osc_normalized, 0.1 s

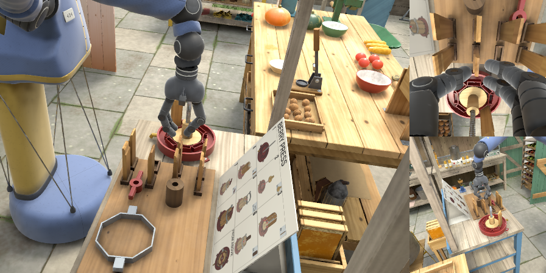R 663 -577 1038, -2 0 -100, -100 5 2, 20, tips 0 -22 177, 15 20 178, -15 21 178. Base. Camera 729 -1518 1689, 1 82 -58, 99 6 10

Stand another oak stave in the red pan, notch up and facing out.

[0.001, -0.002, -0.018, 0.000, 0.000, 0.000, 0.75, 0.000, 0.000, 0.000, 0.000, 0.000, 0.000, 0.000, 0.000, 0.000, 0.000, 0.000, 0.000]
